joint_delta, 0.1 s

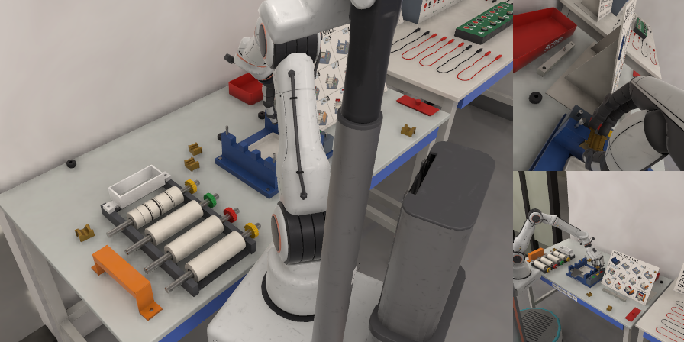R joints 49 24 101 -62 49 78, 402 -544 902, 0 -2 -100, -26 -96 2, 31, tips 21 41 176, 34 94 178, 9 94 177, -14 61 80, -31 59 73. Torso joints 470. Base. Camera -212 651 1762, 39 -67 -63, -86 -50 0

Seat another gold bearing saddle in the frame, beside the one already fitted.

R500496498504505492505t500495500i500503500m500502500r500495507l501496506 B500500500
